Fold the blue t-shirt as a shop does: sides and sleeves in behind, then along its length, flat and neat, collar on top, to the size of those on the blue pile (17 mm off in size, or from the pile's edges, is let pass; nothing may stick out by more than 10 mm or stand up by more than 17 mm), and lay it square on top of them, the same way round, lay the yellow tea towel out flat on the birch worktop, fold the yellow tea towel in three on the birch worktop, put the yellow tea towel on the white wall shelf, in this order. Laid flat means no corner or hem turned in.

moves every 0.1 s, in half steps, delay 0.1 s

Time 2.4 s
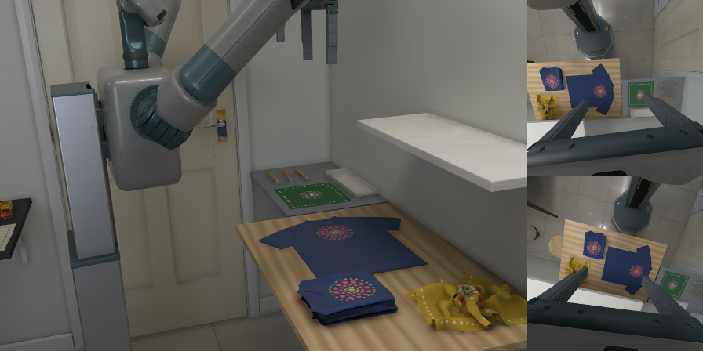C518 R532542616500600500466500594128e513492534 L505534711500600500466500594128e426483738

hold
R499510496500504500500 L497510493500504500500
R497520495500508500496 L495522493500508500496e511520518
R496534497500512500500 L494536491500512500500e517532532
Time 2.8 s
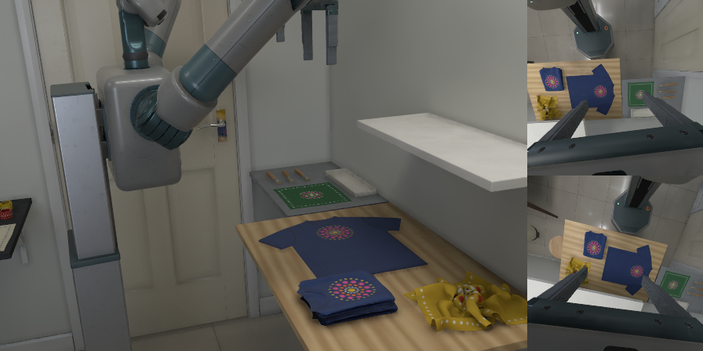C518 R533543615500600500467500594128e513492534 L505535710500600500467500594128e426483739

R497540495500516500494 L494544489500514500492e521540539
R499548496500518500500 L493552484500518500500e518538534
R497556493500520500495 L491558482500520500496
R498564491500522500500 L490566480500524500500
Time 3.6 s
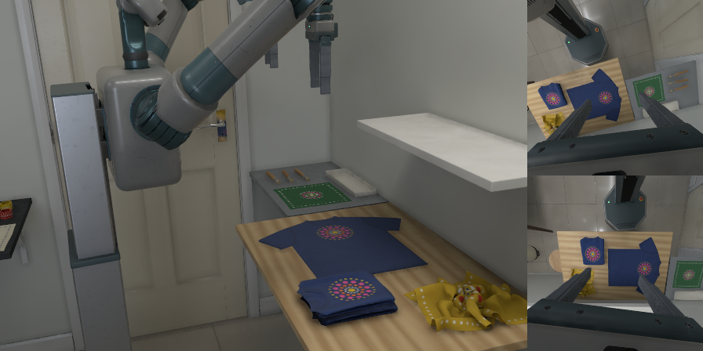C518 R533562614500600499491500600105e516496531 L503555705500600501490499600106e430494748

R498592489502532500494e518524491 L489596473498534500494
R498596487500534500500e519526495 L487602471498534500500
R498600487500536500494e520526500 L487606469500536500494
R498604489500538498500e522528502 L485610469500538500500
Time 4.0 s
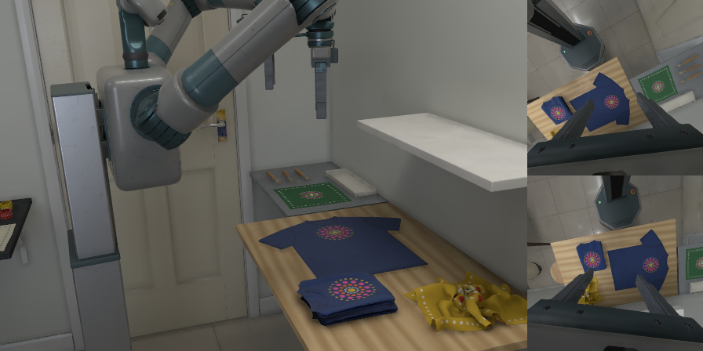C518 R533578612499600500510500599093e518499529 L501572700500600500510500599094e434499752

R498606489500540498494e524528504 L486614467500540500493
R498610487500540500500e527532509 L484616466500540500500
R498610487502540500493e531538510 L484618466498540500494
R496614487502540500500e542560504 L486620467498542500500
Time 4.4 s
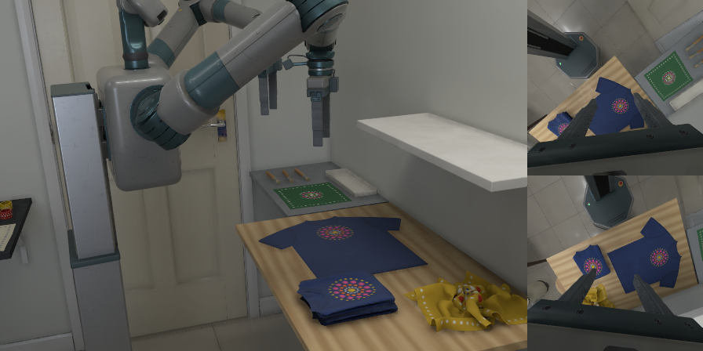C518 R533597610500600500533501594080e521504530 L499592695500600501533500595081e440506754

R496614487500542500494e546570502 L486622465498542500493
R498614487500542500500e551588499 L486622465500542500500
R498612487500542500494e544584502 L486620465500542498494
R498612487500540498500e543590500 L486618467500540498500
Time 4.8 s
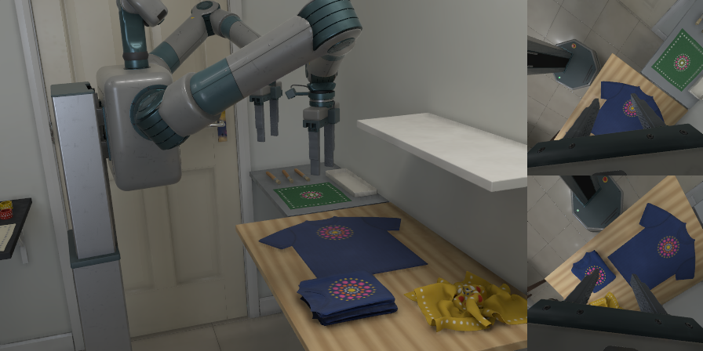C518 R533614609499600500552501585074e528514530 L498610690499600500552500585074e450515754

R496610489500540498494e540592503 L484616466498540498494
R496606491502538498500 L484612466498538500500
R498604489502538500494e530586502 L485612469498538500495
R498602489500536500500e526578501 L487608469500538500500
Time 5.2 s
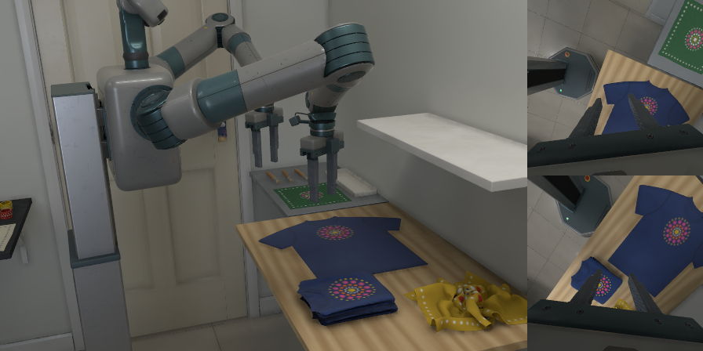C518 R533635607500600500572500569056e535529530 L495632684500600500572500569057e460526753

R498598489500536500496e524586502 L487604471500536500495
R498592489500534498500e520582504 L487598471500534500500
R498588491500534498495e517574505 L489592473498532498496
R498582491500530498500e513570505 L488586475498530498500
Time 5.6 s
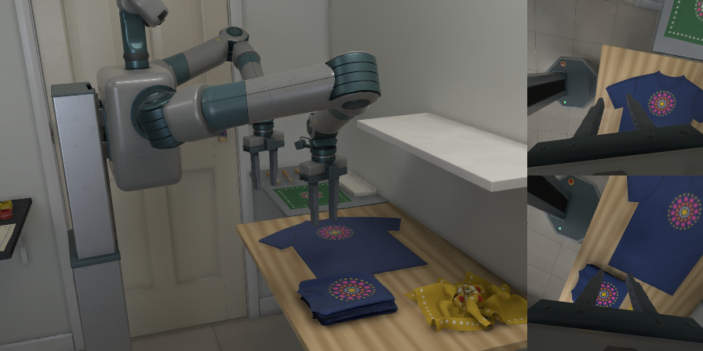C518 R533652605500600500585500552047e539542530 L494650679499600500585500552048e470538749

R497576493500528498497e509582494 L490580478498528498496e534572484
R497570493500526500500 L490574480500526500500e529570487
R499564494502524500497 L491568480500524500500e525566488
R499556494500520500500 L491560482500522500500e515572495
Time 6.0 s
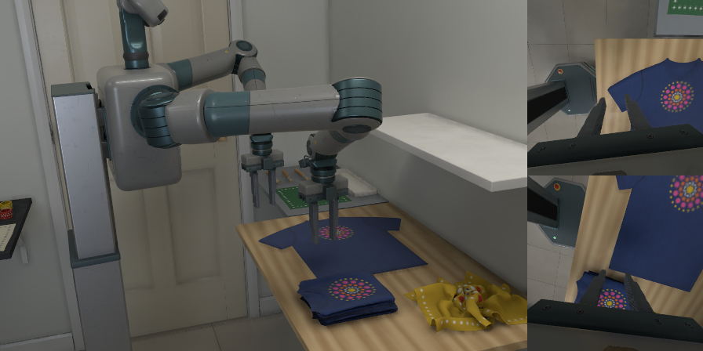C518 R533665604500600500593500538041e541555530 L492664676500600500593500538044e476549746

R499550494500518498500 L493554484500518498496e508572501
R497542495500516498500 L492546488500516498500
R496534497500514498500 L494538491500512498500
R496522497 L495524493
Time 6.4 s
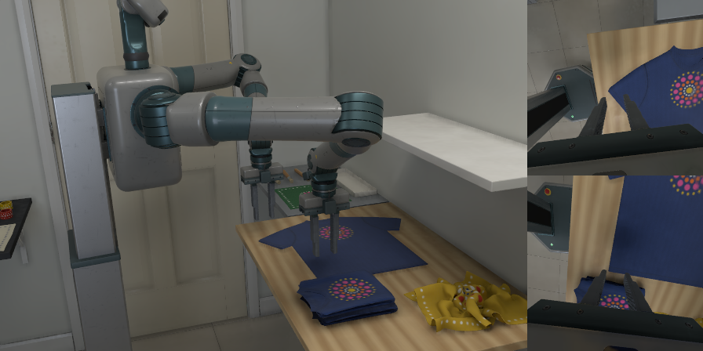C518 R533673603500600500596500528041e541562530 L491673673500600500596500528040e479561745

R498510500 L497510495500504500500
R498502500 L498502500
hold
hold
hold
